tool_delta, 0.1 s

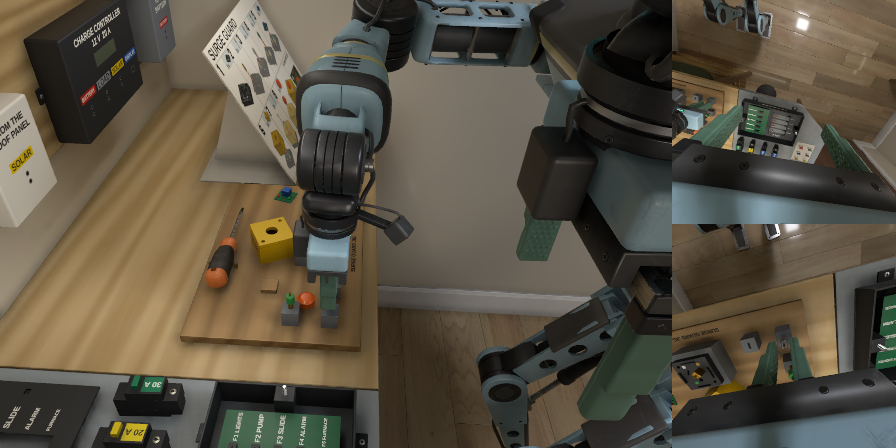R 2 506 488, 0 100 0, -6 0 -100, 18. L 142 227 209, 0 100 0, -1 0 -100, 110. Base. Camera 578, 1 62 79, 100 -2 0

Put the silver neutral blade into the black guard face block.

R500500505500500500500 L500500500 B500500500
